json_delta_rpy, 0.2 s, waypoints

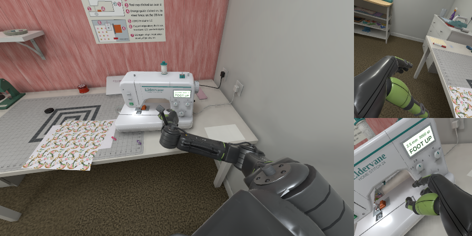R 557 -282 150, 88 16 -44, 17 -99 -2, 6, tips 24 50 120, 21 101 125, 5 40 64, -10 38 59, -22 38 54. L 493 363 164, 77 -14 -62, -19 -98 -1, 96, tips 15 12 123, 21 -106 124, 4 -106 125, -13 -107 122, -28 -104 102. Base. Head -35 42. Camera 90 -49 596, 61 -43 -67, -58 -82 0

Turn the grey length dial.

{"right": {"position": {"x": -10.6, "y": -7.1, "z": 7.6}, "rotation": {"roll": 4.2, "pitch": -2.8, "yaw": -7.1}, "thumb": {"thumb_x": 0.0, "thumb_y": -0.6, "thumb_z": -0.3}, "index": {"index_x": -0.1, "index_y": 0.6, "index_z": 0.2}, "middle": {"middle_x": 0.0, "middle_y": -0.1, "middle_z": 0.4}, "ring": {"ring_x": -0.1, "ring_y": -0.1, "ring_z": 0.5}, "little": {"little_x": 0.2, "little_y": 0.0, "little_z": 0.2}}, "left": {"position": {"x": 0.1, "y": -0.1, "z": -0.1}, "rotation": {"roll": -0.1, "pitch": 0.0, "yaw": 0.0}}}
